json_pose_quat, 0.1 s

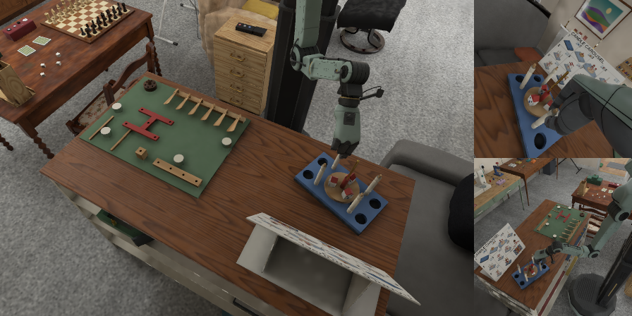R 518 308 1015, 4 2 -100, 97 26 4, 2, tips 20 41 148, 21 71 151, 8 54 76, -13 52 67. Base. Camera 1226 194 1851, -53 -20 -82, -38 92 2
{"arm": {"position": [0.518, 0.308, 1.015], "rotation": [0.011, 0.609, 0.793, 0.019], "gripper": 0.002, "thumb": [0.020, 0.041, 0.148], "index": [0.021, 0.071, 0.151], "middle": [0.008, 0.054, 0.076], "ring": [-0.013, 0.052, 0.067]}, "base": [0.000, 0.000, 0.000]}

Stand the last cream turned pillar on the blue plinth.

{"arm": {"position": [0.518, 0.308, 1.013], "gripper": 0.000, "thumb": [0.021, 0.046, 0.147], "index": [0.022, 0.065, 0.149], "middle": [0.008, 0.053, 0.076]}}
